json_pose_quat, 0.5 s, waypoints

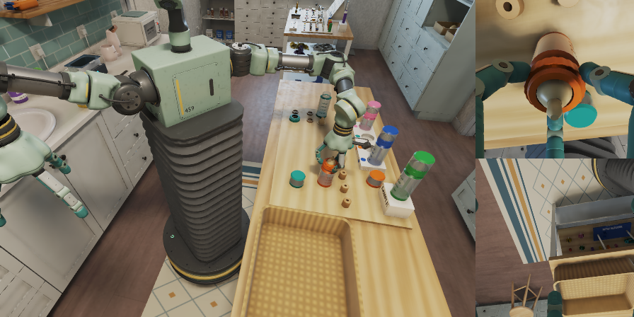R 321 -469 393, 0 0 -100, 0 100 0, 142, tips 0 -82 147, 71 41 147, -71 41 147. L 462 329 121, 0 0 -100, 87 -50 0, 51, tips 0 33 146, 29 -16 146, -29 -17 146. Base. Camera 787 -364 780, -58 45 -68, 61 79 0
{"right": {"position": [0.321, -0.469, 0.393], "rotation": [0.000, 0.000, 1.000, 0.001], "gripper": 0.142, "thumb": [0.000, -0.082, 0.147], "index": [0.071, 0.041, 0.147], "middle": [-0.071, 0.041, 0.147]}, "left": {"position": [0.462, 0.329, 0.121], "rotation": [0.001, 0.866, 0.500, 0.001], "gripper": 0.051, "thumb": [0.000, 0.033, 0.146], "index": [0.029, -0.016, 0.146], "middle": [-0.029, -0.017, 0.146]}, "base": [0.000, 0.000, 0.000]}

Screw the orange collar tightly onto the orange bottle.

{"right": {"rotation": [0.001, 0.000, 1.000, 0.000]}, "left": {"position": [0.463, 0.328, 0.117], "rotation": [0.001, 0.993, -0.119, 0.000], "gripper": 0.036, "thumb": [0.000, 0.014, 0.139], "index": [0.006, -0.002, 0.136], "middle": [-0.004, -0.001, 0.134]}}
